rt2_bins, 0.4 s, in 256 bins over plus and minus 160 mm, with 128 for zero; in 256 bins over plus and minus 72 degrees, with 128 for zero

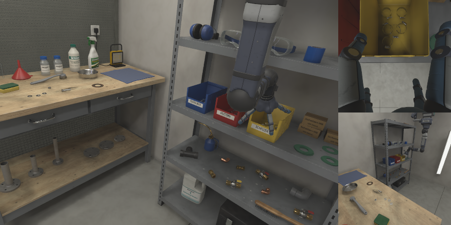R 375 -80 114, 48 -13 -87, -77 -52 -36, 150, tips 0 -85 147, 110 0 133, 0 85 147, -111 0 132. Base. Camera -677 -60 537, 83 37 -42, 44 -89 9

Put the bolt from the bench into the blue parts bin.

0 118 133 128 128 128 130 5 128 134 128 129 128 127 128 124 128 127 128 128 128 128 128
